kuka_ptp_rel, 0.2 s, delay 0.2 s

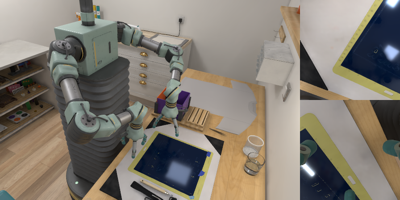R joints 63 39 -97 113 94 -94 -13, 372 -165 824, -8 0 -100, -48 88 4, 99, tips 0 -58 147, 50 29 147, -50 29 147. L joints 76 19 -107 90 98 -81 -112, 477 67 831, 0 1 -100, 85 -52 0, 142, tips 0 82 146, 71 -41 146, -71 -41 146. Torso joints 451. Base. Camera 725 -817 1616, -32 77 -56, 91 42 5

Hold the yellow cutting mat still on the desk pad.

R: PTP_REL {A1 -2.13, A2 0.10, A3 0.21, A4 -2.15, A5 -2.24, A6 1.76, A7 -1.95}
R: GRIP(99.5)
L: PTP_REL {A1 -0.02, A2 -0.01, A3 0.01, A4 -0.06, A5 0.00, A6 0.01, A7 -0.05}
L: GRIP(123.3)
L: SET_thumb({thumb_x 0.0, thumb_y -10.6, thumb_z 0.1})
L: SET_index({index_x -9.1, index_y 5.3, index_z 0.1})
L: SET_middle({middle_x 9.5, middle_y 5.4, middle_z 0.1})
